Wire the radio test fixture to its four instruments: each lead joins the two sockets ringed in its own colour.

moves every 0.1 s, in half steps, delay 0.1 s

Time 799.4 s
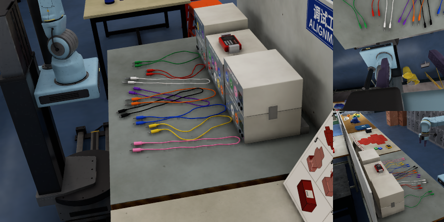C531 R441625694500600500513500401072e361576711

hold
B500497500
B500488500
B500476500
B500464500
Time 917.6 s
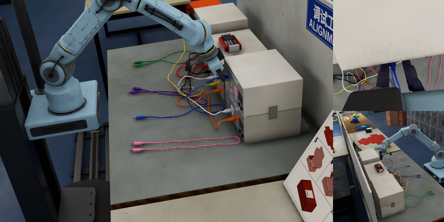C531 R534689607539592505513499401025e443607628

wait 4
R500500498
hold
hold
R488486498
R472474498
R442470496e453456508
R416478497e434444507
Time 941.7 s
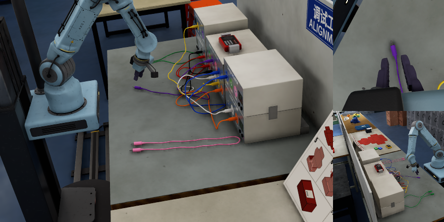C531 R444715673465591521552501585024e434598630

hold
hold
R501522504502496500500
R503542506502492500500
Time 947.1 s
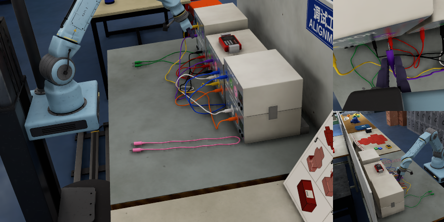C531 R512688718540591505513500401012e424603687

R519500507
R520500503
R520502505
R524500505
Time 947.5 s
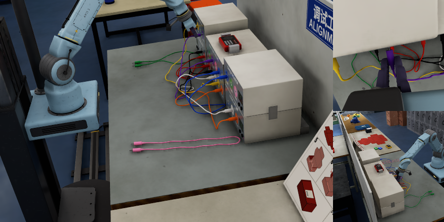C531 R516688719540591505513500401012e427606688

R526500503
R524500503
R520500505
hold
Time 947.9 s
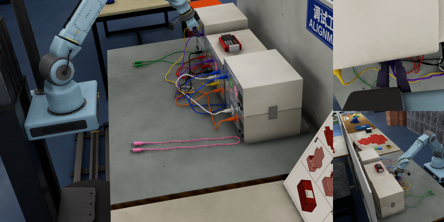C531 R518688719539592505513500401012e430608688

R518500504
hold
R516500504
R506500503
R498500502
R496500501
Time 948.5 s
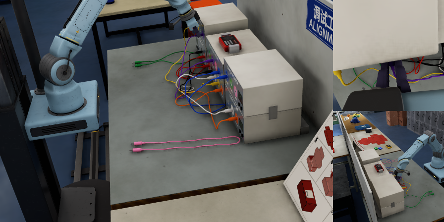C531 R518688719540591505513500401011e429607688

hold
hold
R496500499500500502513
hold
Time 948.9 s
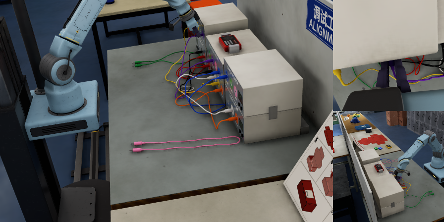C531 R518688719540591505514500401014e429607688

R498500500500500500500
hold
hold
hold
R488488500
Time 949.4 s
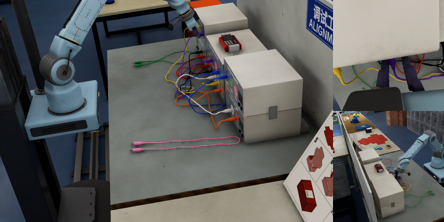C531 R518688719540591505514500401025e429607688

R472474500
R443470502
R419478505
R397490512500492500500
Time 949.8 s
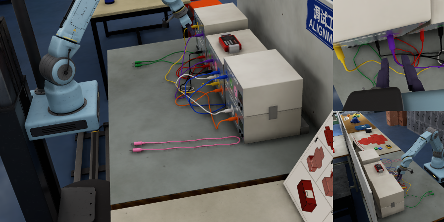C531 R506683720540591505514500401025e419599687

R384502519500478500500
R386512525500452500500
R403518527500432500500
R422520526500422500500
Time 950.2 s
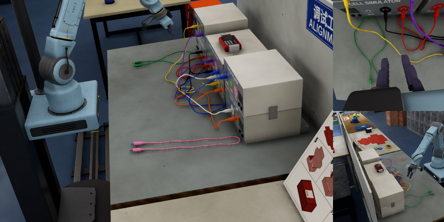C531 R483685725537591518544500410025e408590679

R434518527500418500500
R446518525500420500500
R453518522500420500500
R455520522500420500500
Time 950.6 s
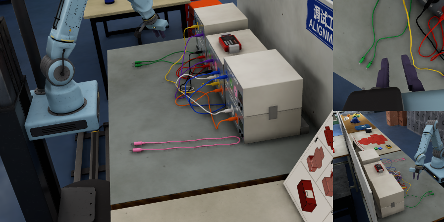C531 R469689730520591535588499452025e416589667

R455522522500416502500
R452524524500412502500
R455526522502408502500
R457528522502410502500
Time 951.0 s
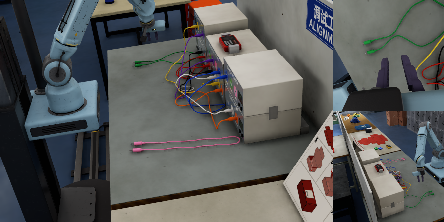C531 R459694735494592539599500516025e430596659

R459530521502410500500
R461530523500412500500
R463532519500412502500
R465536518500410502500
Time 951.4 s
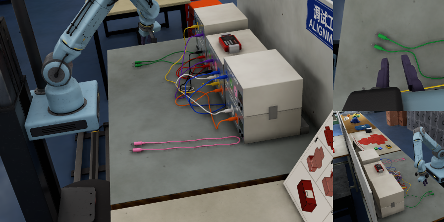C531 R450701740470592527567500574025e443608662

R468540516500410500500
R472540514500416500500
R476540511500426500500
R483540508500442500500
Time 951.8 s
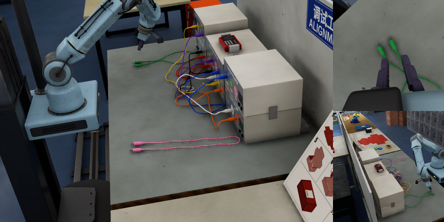C531 R443710743460592503509500600025e450621672

R485538504500466500500
R490528501500486500500
R496512501500496500500
R500502500
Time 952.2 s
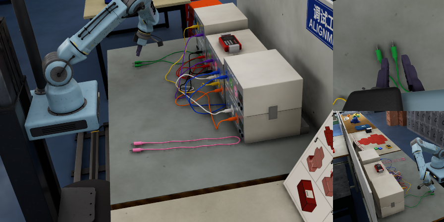C531 R441716744460592497493501600025e452625676

hold
hold
R500520502502500500500
R499540504502500502500
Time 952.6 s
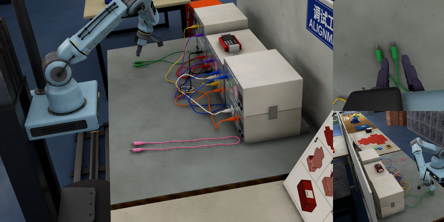C531 R441718744460592497493500600025e452626677

R499544504
R499538504
R499528504
R502518502
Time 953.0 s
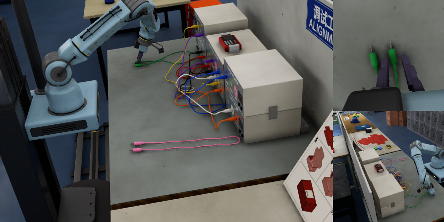C531 R441726744459591497493500600025e455632679

R500508502
hold
R500500500
R500500498500500500476
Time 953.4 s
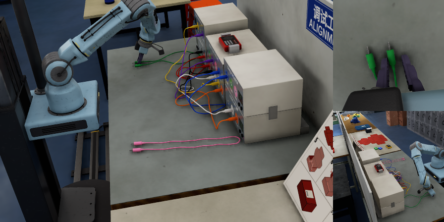C531 R441727745459591497493500600025e455633680

hold
R500500500
hold
hold
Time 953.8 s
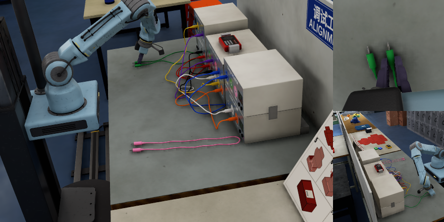C531 R441727745459591497493500600012e455632679

hold
hold
hold
R502480500
R503458496500506500500
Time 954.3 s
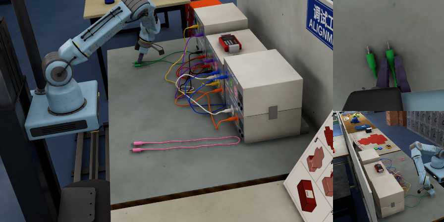C531 R441727745459591497493500600011e455632679

R506444489500530500500
R511438481500556500500
R520440468500574500500
R526450457500580500500
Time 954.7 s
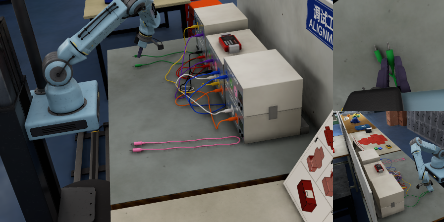C531 R443714742460591510523500597011e451619668

R531458450500584502500
R533464446500586502500
R538468443498586500500
R540472441498586500500
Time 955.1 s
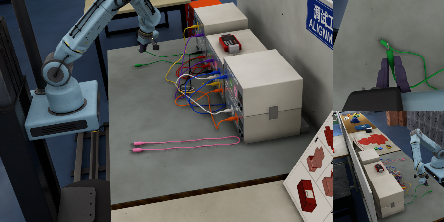C531 R450705730473591532577500564011e441605653

R544476439500586500500
R547480438500586500500
R547482438498586500500
R549482438498586500500
